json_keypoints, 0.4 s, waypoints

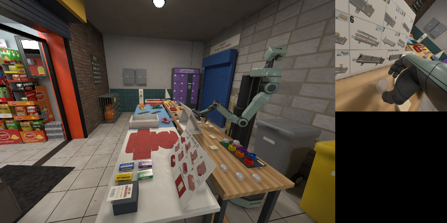R -177 -508 74, 0 0 -100, -80 -60 0, 58, tips 20 18 149, 31 95 150, 8 95 150, -13 48 79. Base. Camera 1046 -1124 565, -95 14 -28, 14 99 2
{"arm": {"points": [-177.1, -508.0, 194.4, -145.9, -484.7, 74.4, -208.1, -531.6, 74.4], "thumb": [19.5, 17.8, 148.7], "index": [30.8, 94.7, 149.8], "middle": [8.1, 94.9, 149.7], "ring": [-13.4, 48.1, 79.3]}, "base": [0.0, 0.0, 0.000]}

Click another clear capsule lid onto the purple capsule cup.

{"arm": {"points": [-181.1, -517.2, 141.5, -150.2, -493.9, 21.4, -212.4, -540.9, 21.6], "thumb": [19.6, 18.5, 148.7], "index": [30.8, 94.9, 149.8], "middle": [8.0, 95.2, 149.7], "ring": [-13.5, 48.1, 78.7]}, "base": [0.1, 0.0, 0.000]}
